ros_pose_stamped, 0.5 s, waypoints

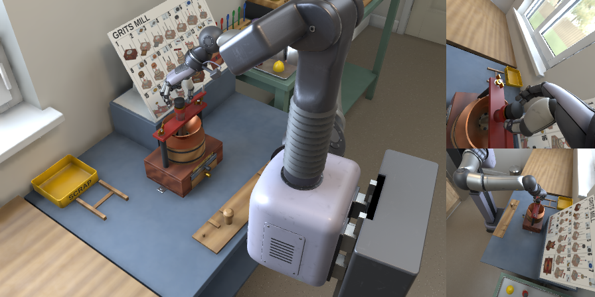R 497 -341 1032, 0 3 -100, 82 57 2, 39, tips 12 13 105, 20 65 106, 5 65 106, -8 35 51. Base. Camera -55 506 1795, 32 -65 -69, -90 -44 -1
pose: {position: {x: 0.4966, y: -0.3411, z: 1.0315}, orientation: {x: -0.463, y: -0.886, z: -0.013, w: 0.008}}
gripper: {position: 0.0395}
thumb: {thumb_x: 0.0123, thumb_y: 0.0131, thumb_z: 0.1046}
index: {index_x: 0.0197, index_y: 0.0653, index_z: 0.1058}
middle: {middle_x: 0.0053, middle_y: 0.0650, middle_z: 0.1058}
ring: {ring_x: -0.0081, ring_y: 0.0346, ring_z: 0.0513}
base: {forward: 0.0000, left: 0.0000, turn_left: 0.000}

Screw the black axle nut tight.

pose: {position: {x: 0.4899, y: -0.3551, z: 1.0310}, orientation: {x: -0.457, y: -0.887, z: -0.059, w: -0.035}}
gripper: {position: 0.0391}
thumb: {thumb_x: 0.0128, thumb_y: 0.0132, thumb_z: 0.1046}
index: {index_x: 0.0195, index_y: 0.0650, index_z: 0.1048}
middle: {middle_x: 0.0050, middle_y: 0.0651, middle_z: 0.1058}
ring: {ring_x: -0.0081, ring_y: 0.0336, ring_z: 0.0553}
